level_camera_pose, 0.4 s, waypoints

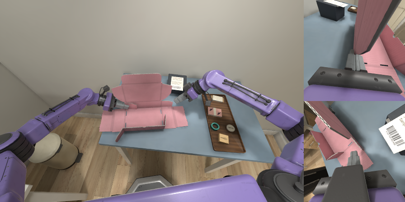R 137 544 412, -64 77 2, 40 31 86, 0. L -147 598 415, 90 43 3, 3 0 -100, 5. Base. Head -8 53. Camera 634, 0 80 60, 100 0 0
R534636353436577502540531586000 L463649354590543503503500400005 B500500500 E500500

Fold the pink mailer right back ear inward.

R529646360423562514562567540000 L463649354590543503503500400000
